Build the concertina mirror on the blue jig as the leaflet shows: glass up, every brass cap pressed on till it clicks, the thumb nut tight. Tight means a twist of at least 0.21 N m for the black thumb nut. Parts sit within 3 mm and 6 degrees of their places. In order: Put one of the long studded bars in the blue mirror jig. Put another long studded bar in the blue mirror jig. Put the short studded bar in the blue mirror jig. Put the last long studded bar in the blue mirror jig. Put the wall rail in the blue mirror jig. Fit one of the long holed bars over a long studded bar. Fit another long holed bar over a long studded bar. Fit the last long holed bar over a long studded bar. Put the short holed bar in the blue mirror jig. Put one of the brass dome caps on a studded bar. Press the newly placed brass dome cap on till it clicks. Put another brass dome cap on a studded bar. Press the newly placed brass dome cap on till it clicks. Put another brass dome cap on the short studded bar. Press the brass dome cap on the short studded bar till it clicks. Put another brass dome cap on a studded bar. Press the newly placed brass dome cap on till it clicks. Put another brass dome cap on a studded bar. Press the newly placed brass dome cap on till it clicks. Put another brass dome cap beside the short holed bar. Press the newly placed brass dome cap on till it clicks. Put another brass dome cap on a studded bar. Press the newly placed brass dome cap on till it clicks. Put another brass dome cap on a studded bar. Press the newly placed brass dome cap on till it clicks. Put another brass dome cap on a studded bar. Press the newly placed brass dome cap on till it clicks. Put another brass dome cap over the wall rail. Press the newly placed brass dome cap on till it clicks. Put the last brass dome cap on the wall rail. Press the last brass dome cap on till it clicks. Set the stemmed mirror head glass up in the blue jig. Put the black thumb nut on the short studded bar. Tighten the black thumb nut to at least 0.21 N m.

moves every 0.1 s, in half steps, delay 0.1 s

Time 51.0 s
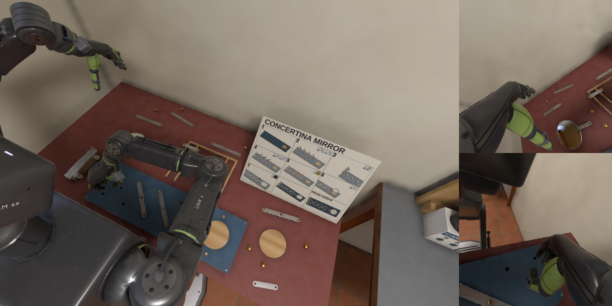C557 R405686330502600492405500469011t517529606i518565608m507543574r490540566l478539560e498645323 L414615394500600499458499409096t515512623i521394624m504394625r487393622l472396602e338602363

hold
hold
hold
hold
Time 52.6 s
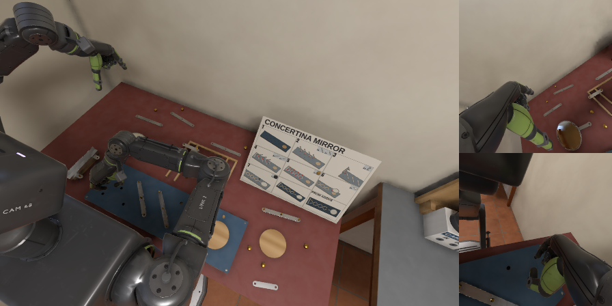C557 R405686331502600492405500469011t517529606i518565608m507543574r490540566l478539560e497645323 L414615394500600499459499409072t515512623i516395624m506456575r490460568l478461563e337603362

R518496498500506500500 L510510495t500488501i499511501l501500497
R539494498500514500500 L523528495i500512501
R565492501502522501500 L540546495503500499500t500487501i500512499
R583490503502526501500 L551560494505500498500i500511490
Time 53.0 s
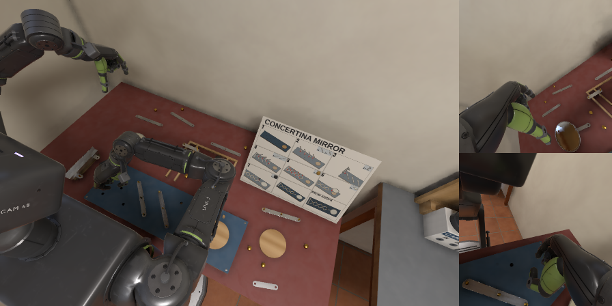C557 R410685331502600492403500475011t517529606i518565608m507543574r490540566l478539560e501645322 L417619394500600500459500409055t515501626i515406625m506457574r490460566l479461560e338603363

R597488501502532501500 L555570493505500498500t500497498i501514483
R601488501502534501500 L560576493505500498500t500494493i501511484
R605488502501536498500 L560580491t500490486i501510491
R605488502501536498500e590482429 L562580492505500498500t500489484i501510498e539526522
